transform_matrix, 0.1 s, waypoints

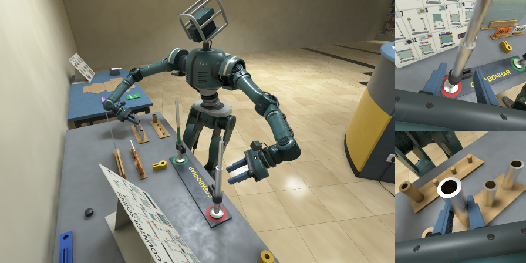R 393 -287 77, -51 64 -57, 79 62 -1, 24. L 547 543 225, 51 -64 -57, -78 -63 1, 48. Base. Camera 1015 795 721, -64 -56 -52, -66 75 0
right matrix: -0.343 0.786 -0.514 0.393 0.450 0.618 0.645 -0.287 0.825 -0.010 -0.565 0.077; gripper: 0.024
left matrix: 0.366 -0.776 0.514 0.547 -0.440 -0.631 -0.639 0.543 0.820 0.008 -0.572 0.225; gripper: 0.048
base: 0.000 0.000 0.000

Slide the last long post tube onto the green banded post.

right matrix: -0.338 0.791 -0.510 0.393 0.454 0.612 0.648 -0.287 0.824 -0.012 -0.566 0.104; gripper: 0.000
left matrix: 0.364 -0.776 0.515 0.547 -0.444 -0.630 -0.637 0.542 0.819 0.003 -0.574 0.225
